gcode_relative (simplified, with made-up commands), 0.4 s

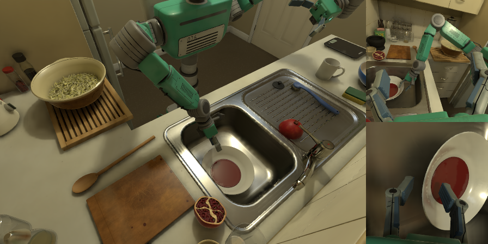R 538 -235 77, 47 19 -86, 87 -28 41, 45. L 500 89 546, -20 -98 -7, -91 15 39, 116. Base. Camera 819 -628 808, -51 37 -78, 58 82 1

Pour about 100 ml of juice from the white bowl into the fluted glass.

T1 G91 G1 X16.7 Y6.1 Z-30.3
